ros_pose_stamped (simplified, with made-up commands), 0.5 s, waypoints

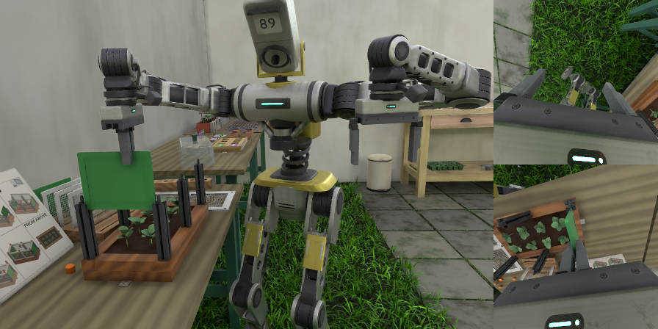R 563 -153 302, 1 0 -100, 92 39 0, 4. L 350 361 292, 0 0 -100, 50 -87 0, 110. Base. Camera 1095 456 457, -85 -48 -23, -48 87 -5
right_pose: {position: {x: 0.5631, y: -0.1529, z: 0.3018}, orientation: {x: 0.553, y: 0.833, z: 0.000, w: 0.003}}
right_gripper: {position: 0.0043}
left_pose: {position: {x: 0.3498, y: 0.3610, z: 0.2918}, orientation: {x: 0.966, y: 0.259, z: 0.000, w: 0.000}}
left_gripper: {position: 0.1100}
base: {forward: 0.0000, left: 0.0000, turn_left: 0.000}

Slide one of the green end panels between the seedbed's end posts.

right_pose: {position: {x: 0.5632, y: -0.1531, z: 0.2315}, orientation: {x: 0.554, y: 0.833, z: -0.001, w: 0.003}}
right_gripper: {position: 0.0000}
left_pose: {position: {x: 0.3498, y: 0.3611, z: 0.2917}, orientation: {x: 0.966, y: 0.259, z: 0.000, w: 0.000}}
base: {forward: -0.0001, left: 0.0000, turn_left: 0.000}
